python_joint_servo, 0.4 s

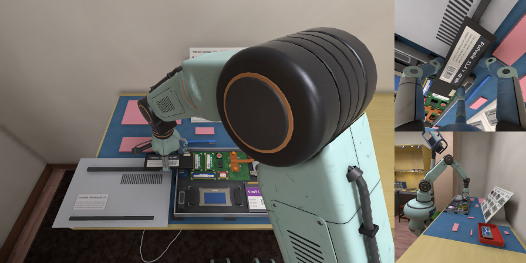R joints -37 28 99 -9 44 42, 393 308 62, 1 1 -100, 100 0 1, 77, tips 0 -44 149, 40 24 149, -40 26 148. Torso joints 230. Base. Head 0 52. Camera 50 210 648, 62 0 -79, 0 -100 0
arm.servo_j([-0.643, 0.495, 1.723, -0.149, 0.776, 0.740])
arm.gripper.move(0.077)
arm.move_thumb(0.000, -0.044, 0.149)
arm.move_index(0.040, 0.024, 0.149)
arm.move_middle(-0.040, 0.026, 0.148)
torso.move(0.230)
base.move(0.000, 0.000, 0.000)
head.move(-0.001, 0.908)

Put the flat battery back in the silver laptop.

arm.servo_j([-0.550, 0.281, 2.108, -0.150, 0.604, 0.675])
arm.gripper.move(0.062)
arm.move_thumb(0.000, -0.034, 0.148)
arm.move_index(0.035, 0.017, 0.149)
arm.move_middle(-0.037, 0.021, 0.147)
